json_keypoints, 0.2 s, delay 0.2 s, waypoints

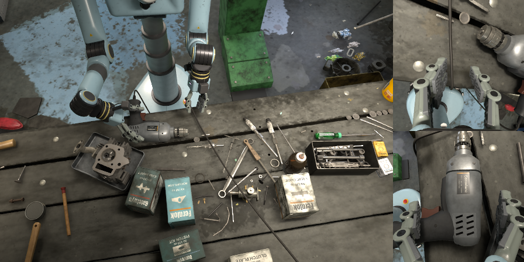R 557 -23 75, 0 68 -74, 100 -4 -4, 104. L 493 176 66, 37 -17 -91, 31 -91 29, 36. Camera 1063 175 1019, -45 0 -90, 5 100 -2
{"right": {"points": [558.0, -104.1, 162.9, 495.5, -20.6, 77.1, 619.3, -25.4, 71.9]}, "left": {"points": [448.5, 196.5, 175.2, 501.8, 150.9, 73.8, 484.4, 202.0, 57.4]}}

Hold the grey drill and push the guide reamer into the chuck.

{"right": {"points": [558.0, -104.1, 163.0, 496.0, -20.6, 77.1, 619.1, -25.4, 72.0]}, "left": {"points": [454.7, 200.7, 150.1, 495.3, 157.8, 43.3, 481.3, 198.1, 31.0]}}
